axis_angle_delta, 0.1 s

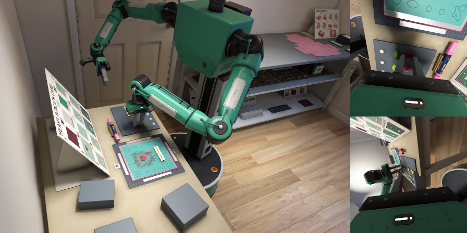R 487 -282 944, 29 85 -44, -15 -41 -90, 31. L 509 30 893, 0 -1 -100, 95 -31 0, 23. Base. Camera 1092 727 1666, -61 -50 -62, -71 69 14

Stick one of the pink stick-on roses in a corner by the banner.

right position: 0.0 0.0 0.0; rotation: -0.87 -0.43 -0.23 0.1
left position: 0.2 0.1 -1.4; rotation: 0.67 0.74 -0.01 0.1; gripper: 3.6
base: 0.0 0.0 0.0
